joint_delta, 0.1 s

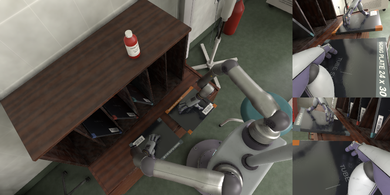R joints 16 76 87 67 24 -125, 449 -126 -12, -21 21 -95, 65 76 2, 106, tips 14 -41 115, 32 145 114, 6 146 115, -21 149 108. L joints 29 73 75 36 41 -109, 450 284 -12, -24 -19 -95, -57 82 -2, 106, tips 13 41 115, 32 -145 114, 6 -146 114, -21 -149 108. Camera 217 386 1416, 38 -23 -90, -71 -69 -12

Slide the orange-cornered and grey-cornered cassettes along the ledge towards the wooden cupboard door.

R525523511532509450500t502501502i500500500m500497502r502479513 L525517500503510481500t502499501i500500500m500501501r502521513
